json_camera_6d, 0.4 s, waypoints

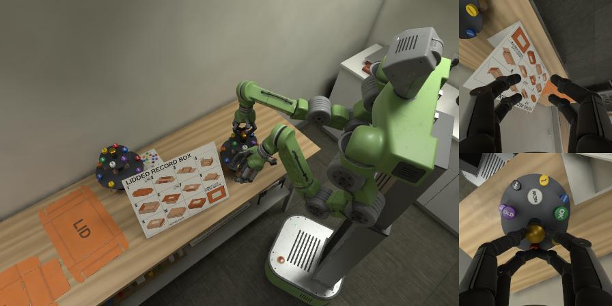R 64 -99 1471, -4 61 79, -99 8 -12, 21, tips 18 -18 146, 18 19 146, -18 6 141, -18 -4 141. L 33 78 1226, -59 53 61, 8 79 -61, 46, tips 19 31 147, 18 -31 146, -18 -31 147, -18 31 146. Base. Camera 1324, 4 -61 -79
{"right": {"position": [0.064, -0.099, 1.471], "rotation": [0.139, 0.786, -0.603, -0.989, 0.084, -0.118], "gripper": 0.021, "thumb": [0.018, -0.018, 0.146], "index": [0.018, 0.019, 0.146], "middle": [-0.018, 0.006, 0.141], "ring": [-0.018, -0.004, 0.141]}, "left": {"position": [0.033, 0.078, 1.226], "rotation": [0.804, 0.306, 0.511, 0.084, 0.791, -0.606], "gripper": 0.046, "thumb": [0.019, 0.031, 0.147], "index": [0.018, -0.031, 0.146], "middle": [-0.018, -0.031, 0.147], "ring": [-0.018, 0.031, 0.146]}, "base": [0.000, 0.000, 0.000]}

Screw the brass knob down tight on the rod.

{"right": {"position": [0.081, -0.094, 1.467], "rotation": [-0.734, 0.520, -0.437, -0.678, -0.593, 0.434], "gripper": 0.006, "thumb": [0.018, 0.012, 0.130], "index": [0.018, -0.024, 0.121], "middle": [-0.018, -0.021, 0.125], "ring": [-0.018, 0.022, 0.124]}, "left": {"position": [0.033, 0.078, 1.226], "rotation": [0.803, 0.306, 0.511, 0.084, 0.791, -0.607], "gripper": 0.046, "thumb": [0.019, 0.030, 0.147], "index": [0.018, -0.031, 0.146], "middle": [-0.018, -0.031, 0.147], "ring": [-0.018, 0.031, 0.146]}, "base": [0.000, 0.000, 0.000]}
